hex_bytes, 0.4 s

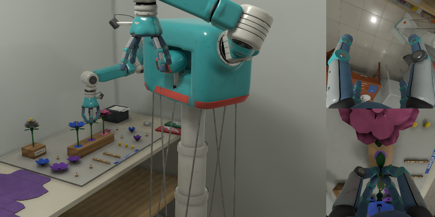R -357 635 1915, -2 100 1, 26 1 -96, 11, tips 0 -11 123, 11 0 122, 0 13 122, -13 0 123. L -44 197 1083, 0 100 0, -57 0 82, 126, tips 0 73 123, 73 0 123, 0 -73 123, -73 0 123. Base. Camera 1590, 0 29 96, 100 0 0

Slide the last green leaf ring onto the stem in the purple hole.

800804805800800800F088007E680A81F80081B8008188107D8800816800800800800800800000800800800800800800800800800800800800800800800
